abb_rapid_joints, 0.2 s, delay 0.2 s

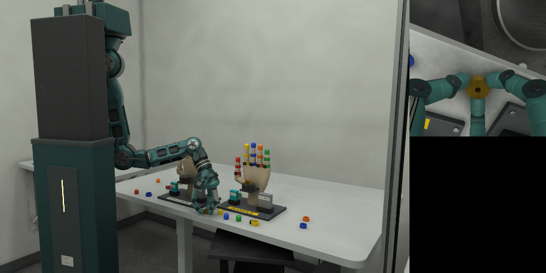R joints 64 1 103 -31 -78 -129, 181 -339 15, 0 0 -100, 44 90 0, 22, tips 0 -19 152, 17 10 152, -17 10 152. Torso joints 663. Base. Camera -947 -744 459, 93 34 -14, 34 -94 0
MoveAbsJ [64.4,1.4,102.6,-30.9,-78.3,-129.1], vmax, fine, tool0;
g_MoveTo 22.1;
Set_thumb [0.0,-19.2,152.1];
Set_index [16.9,9.8,152.1];
Set_middle [-16.7,9.7,152.0];
Set_torso [663.0];
Set_base [0.0,0.0,0.0];

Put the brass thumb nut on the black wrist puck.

MoveAbsJ [64.4,1.4,103.3,-30.8,-78.9,-129.5], vmax, fine, tool0;
g_MoveTo 7.1;
Set_thumb [0.0,-7.4,146.3];
Set_index [1.4,0.9,143.2];
Set_middle [-1.2,0.7,143.2];
